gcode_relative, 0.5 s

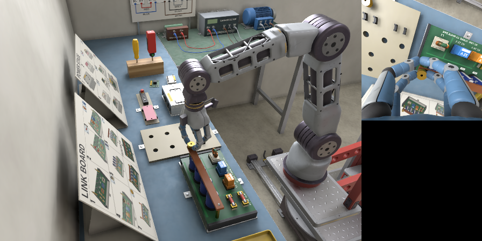R 795 -37 99, -6 -3 -100, -35 94 -1, 0, tips 18 -9 143, 18 3 141, -18 16 146, -18 -17 146. Base. Camera 1037 592 715, -23 -75 -62, -96 29 0

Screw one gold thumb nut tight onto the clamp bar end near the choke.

G91 G1 X5.1 Y16.8 Z-0.3 A0.3 B0.1 C-59.8 S16.5
M100 (thumb) 0.0 -1.4 0.8
M100 (middle) 0.0 -1.1 -0.2
M100 (ring) 0.0 2.3 -0.2
